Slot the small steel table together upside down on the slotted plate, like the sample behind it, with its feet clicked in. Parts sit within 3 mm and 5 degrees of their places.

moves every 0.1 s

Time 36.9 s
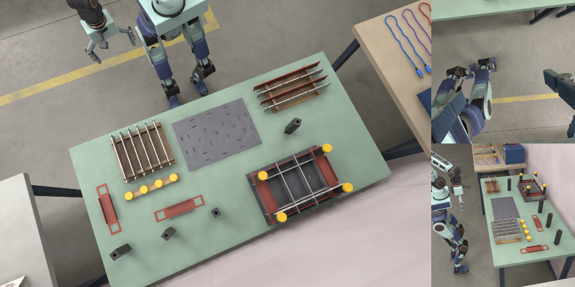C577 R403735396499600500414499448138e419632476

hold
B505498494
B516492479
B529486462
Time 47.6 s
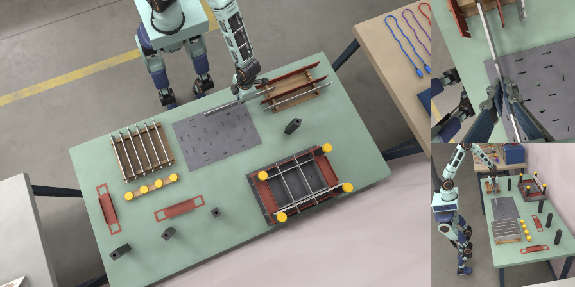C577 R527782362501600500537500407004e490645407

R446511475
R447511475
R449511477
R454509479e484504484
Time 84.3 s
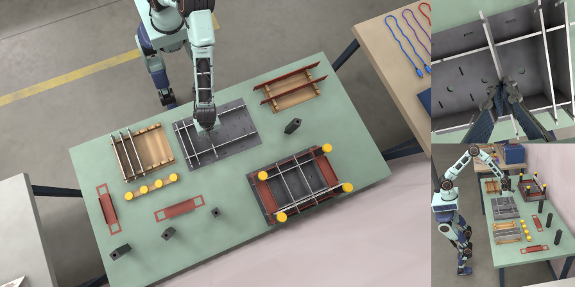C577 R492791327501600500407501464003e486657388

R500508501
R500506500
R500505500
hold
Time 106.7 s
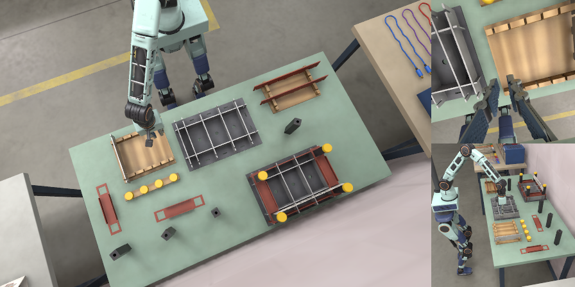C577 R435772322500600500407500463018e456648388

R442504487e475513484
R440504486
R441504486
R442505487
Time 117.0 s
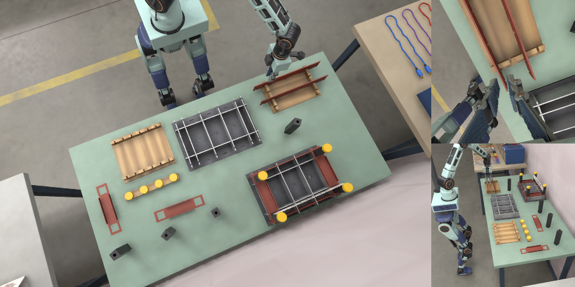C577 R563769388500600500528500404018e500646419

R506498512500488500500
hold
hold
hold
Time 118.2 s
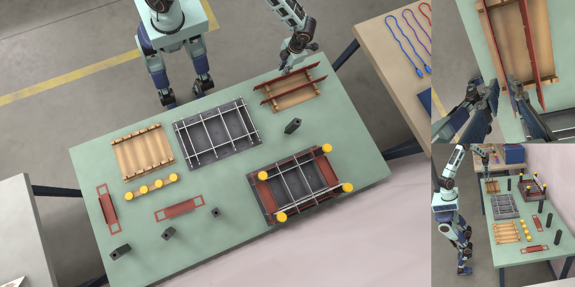C577 R581775398499600500537500407018e512656420

R528529511
R517532507
R508530503
R502523500
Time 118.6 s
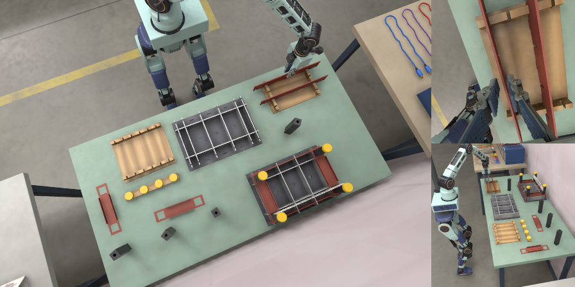C577 R590789401499600500538500407018e521667420

R500512499
hold
hold
R500499500500500500482
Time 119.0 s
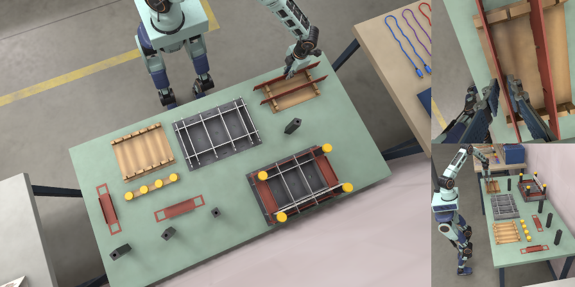C577 R590792401500600500538500407018e522668420

hold
hold
hold
hold
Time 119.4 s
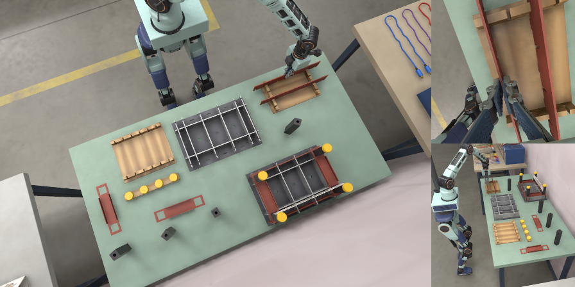C577 R590792401500600500538500407004e522668420

hold
hold
hold
R500491500
R500480500
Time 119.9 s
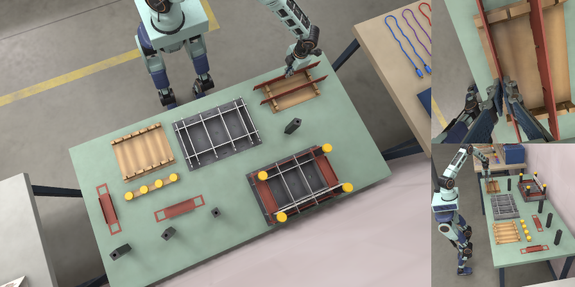C577 R590790401500600500538500407004e522668420

R497468498e489482505
R489462495e483476504
R475464488e475471499
R460469480e468468495
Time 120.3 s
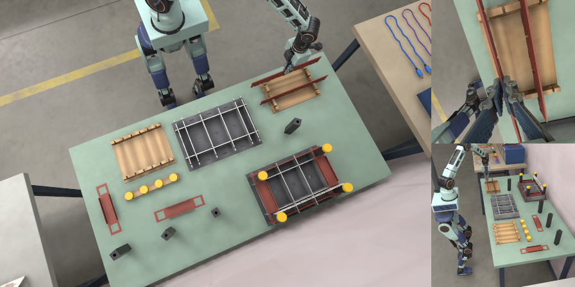C577 R582775397501600500538499407004e514657421

R449475475e464468493
R446480474e464472494
R445484473e465476495
R444487472e466479496
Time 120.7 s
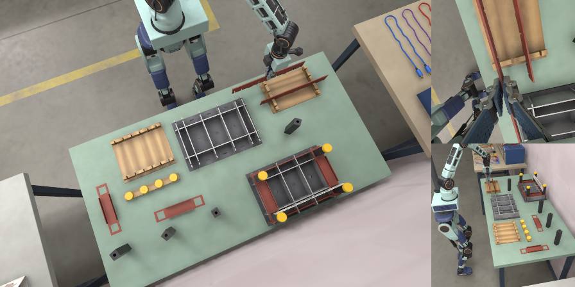C577 R558767386501600500538500407004e497644419

R443489472500501501500
R444491472
R444494473
R444496472
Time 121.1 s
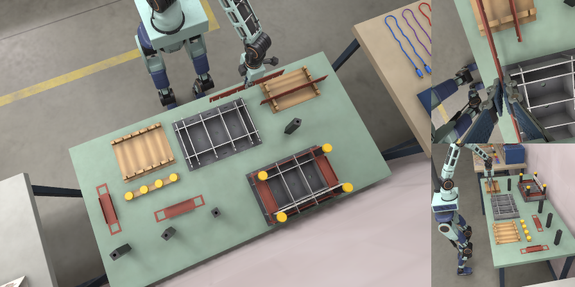C577 R533765374501600500537500407004e483637417

R443498472
R443501472
R444505472500501501500
R446509474
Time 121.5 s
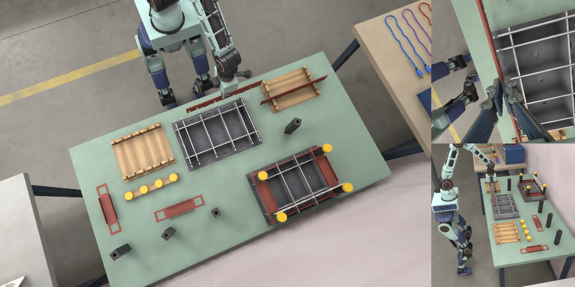C577 R508766362501600500537500407004e472635414

R452517477
R462523481
R477523489
R491519496
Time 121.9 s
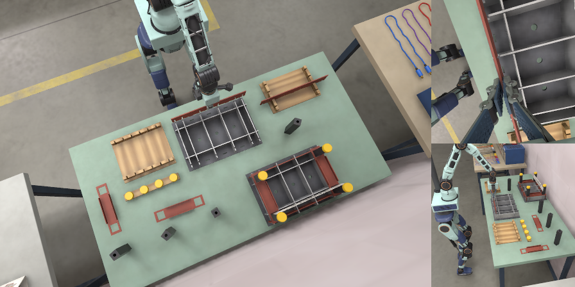C577 R493776355501600501536500407004e469637406

R498510499
R500502500
hold
hold
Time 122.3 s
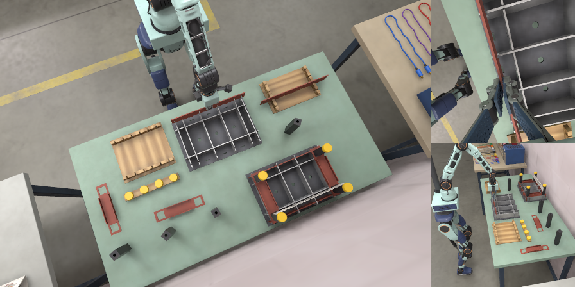C577 R493778355500600500536500407004e470639404

R501499501500501500500
R501501501
R500503501
R500505500
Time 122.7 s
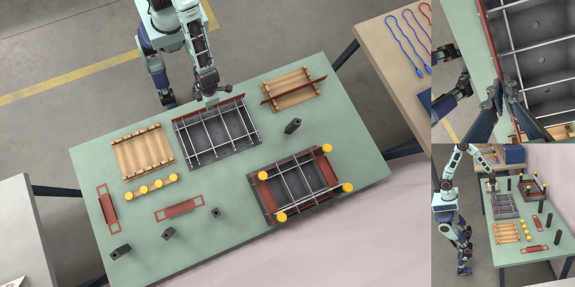C577 R493780356500600500536500407004e470639404

R500508500
R500510500
R500512501
R500513500
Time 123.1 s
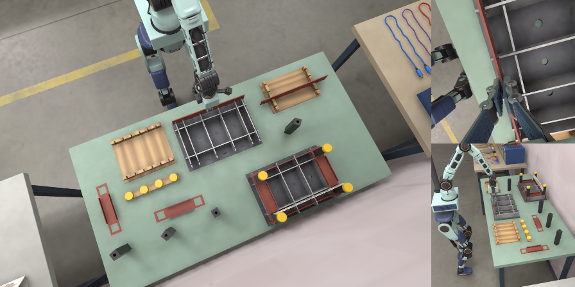C577 R493786356500600500536500407004e472642400

R500513500
R500513500
R500511500
R500508500
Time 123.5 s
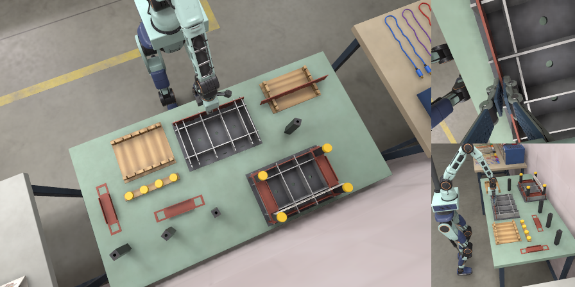C577 R493792355500600500536500407004e474645396

R500505500
R500504500
R500502500
hold
hold
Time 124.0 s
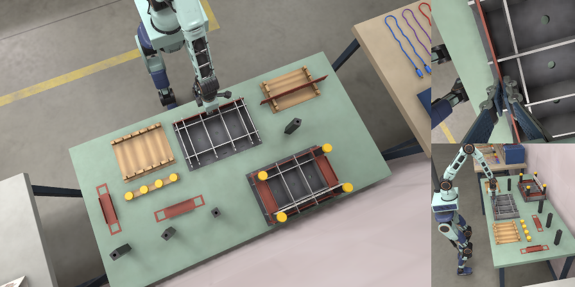C577 R493794355500600500536500407004e475647394

R500501500500500500512
hold
hold
hold
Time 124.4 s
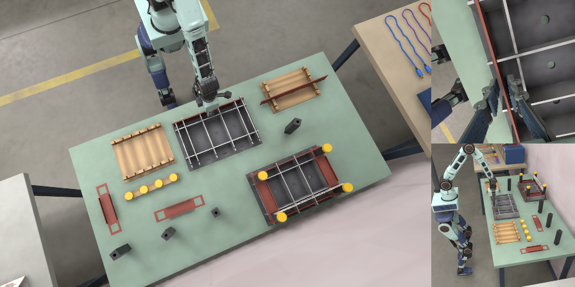C577 R494794355500600500536500407018e475647394

R499495501
R500486501e499491511
R502476501
R505468502
